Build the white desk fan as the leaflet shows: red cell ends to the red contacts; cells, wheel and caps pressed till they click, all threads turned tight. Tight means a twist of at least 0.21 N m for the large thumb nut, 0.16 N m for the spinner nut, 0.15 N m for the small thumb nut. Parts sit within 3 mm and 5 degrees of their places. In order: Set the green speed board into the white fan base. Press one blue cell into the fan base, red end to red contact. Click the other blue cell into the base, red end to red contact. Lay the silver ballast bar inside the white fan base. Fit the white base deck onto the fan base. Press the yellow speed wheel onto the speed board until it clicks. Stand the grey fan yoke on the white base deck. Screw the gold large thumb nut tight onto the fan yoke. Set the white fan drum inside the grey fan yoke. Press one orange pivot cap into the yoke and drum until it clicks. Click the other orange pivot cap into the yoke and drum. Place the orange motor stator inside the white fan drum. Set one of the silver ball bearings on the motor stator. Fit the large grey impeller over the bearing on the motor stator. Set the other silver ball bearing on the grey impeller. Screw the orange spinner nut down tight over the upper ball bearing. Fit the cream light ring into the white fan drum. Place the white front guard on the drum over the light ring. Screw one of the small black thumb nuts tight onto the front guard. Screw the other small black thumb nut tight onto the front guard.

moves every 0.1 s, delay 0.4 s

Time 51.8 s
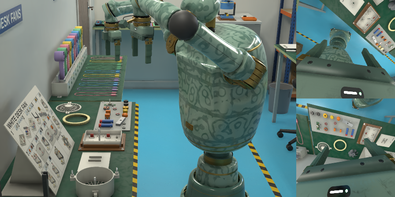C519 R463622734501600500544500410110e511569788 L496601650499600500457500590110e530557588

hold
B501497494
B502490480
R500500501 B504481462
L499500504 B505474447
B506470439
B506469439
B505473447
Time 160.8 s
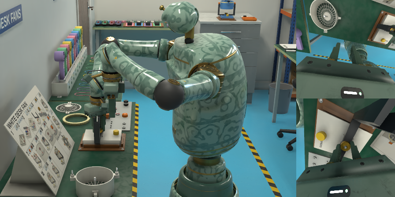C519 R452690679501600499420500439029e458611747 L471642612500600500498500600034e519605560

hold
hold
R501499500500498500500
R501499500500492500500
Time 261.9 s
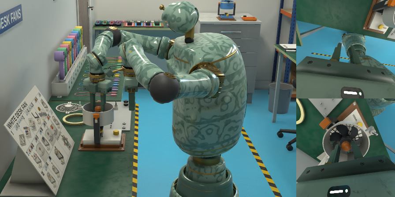C519 R452664679501600499596499471036e460599751 L488643629500600500500500600026e516600564

R501500500501445501500
R501500500501445501500
R501500500500444500500
R501500500500445500500
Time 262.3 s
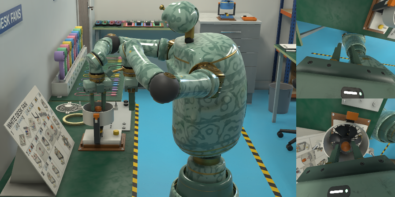C519 R451664679501600499591499541036e459608752 L488643629500600500500500600026e516600564

R501500500500444500500
R501500500500444500500e501522496
R500500500500444500500
R500500500500457500500
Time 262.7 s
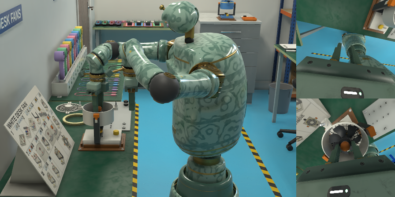C519 R452664679501600499524501597036e458615751 L488643629500600500500500600026e516600564

R501500500500478500500
hold
hold
R500499500500501501464
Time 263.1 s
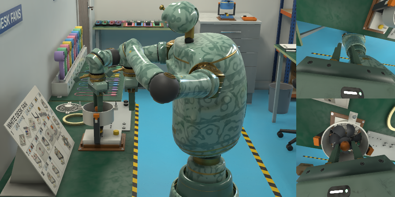C519 R452664679501600499447502585036e459624750 L488643629500600500500500600026e516600564

hold
R500499500500500500500
hold
R500500500500504500500
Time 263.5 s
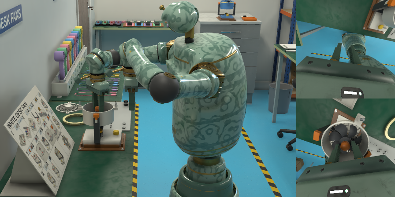C519 R452664679501600499438502578036e459626749 L488643629500600500500500600026e516600564

R500501500500512500500
R500501500500525500500
R500501501500542500500
R500501501500553500500e499485503
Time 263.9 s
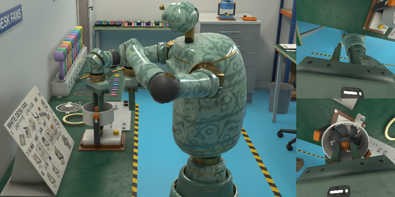C519 R452664679501600499438502579027e459626749 L488643629500600500500500600026e516600564

R500501501500557500500
R500501501500557500500
R500501501500557500500
R500501501500557500500
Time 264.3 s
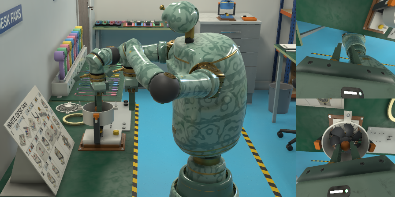C519 R452664679501600499479501598027e459622750 L488643629500600500500500600026e516600564

R500501501500556500500
R500501501500557500500
R500500501500557500500e502482501
R500500502500557500500
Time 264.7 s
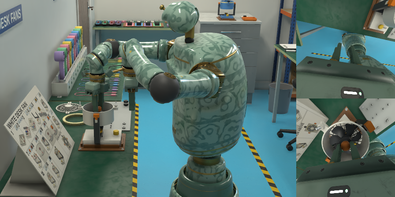C519 R452665679501600499549500587027e458614751 L488643629500600500500500600026e516600564

R500500502500557500500
R500500502500556500500
R500500501500556500500
R500500501500557500500
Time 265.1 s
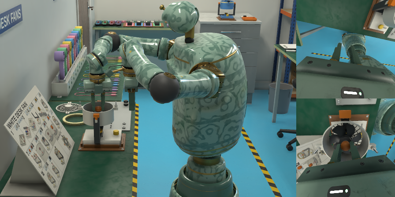C519 R452665679501600499599499513027e459605751 L488643629500600500500500600026e516600564

R501500501500557500500
R501499501500557500500
R501499501500556500500
R501499501500556500500
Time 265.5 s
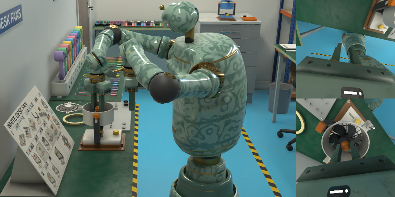C519 R452665679501600499583498444027e460597750 L488643629500600500500500600026e516600564

R501499501500556500500
R501499501500556500500
R501499500499556500500
R501499500499556501500
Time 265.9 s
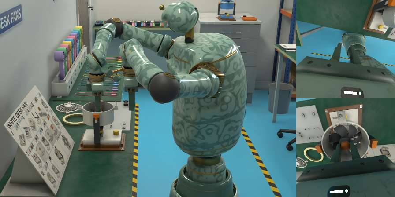C519 R452665679501600499504499400027e463588748 L488643629500600500500500600026e516600564

R501499500500556500500
R500498500500543500500
R500498500500522500500
R500498500500506501500
